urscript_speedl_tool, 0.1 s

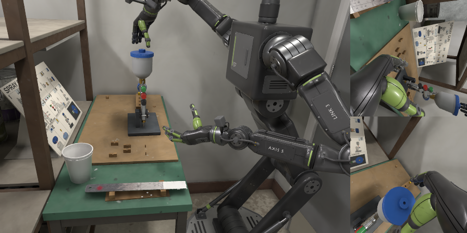R -137 156 1112, 0 100 -1, -54 0 84, 96, tips 15 -19 119, 20 110 122, 4 109 122, -13 112 118, -28 111 98. L 30 356 806, -50 -28 82, 73 -64 22, 96, tips 15 13 123, 21 -106 124, 4 -107 125, -13 -107 122, -28 -104 102. Base. Camera 534, 2 40 92, 100 -4 0

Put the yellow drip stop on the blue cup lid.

speedl(in_tool([0.000, 0.000, 0.000, 0.00, 0.00, 0.00]), a=5) # right
rq_move(46) # right
set_thumb([0.000, 0.033, 0.012]) # right
set_index([-0.015, -0.027, 0.003]) # right
set_middle([0.007, -0.178, -0.223]) # right
set_ring([0.021, -0.282, -0.245]) # right
set_little([0.041, -0.337, -0.055]) # right
speedl(in_tool([0.000, 0.000, 0.000, 0.00, 0.00, 0.00]), a=5) # left
rq_move(0) # left
set_thumb([0.000, 0.000, 0.000]) # left
set_index([0.000, 0.000, 0.000]) # left
set_middle([0.000, 0.000, 0.000]) # left
set_ring([0.000, 0.000, 0.000]) # left
set_little([0.000, 0.000, 0.000]) # left
set_base([0.000, 0.000, 0.00])
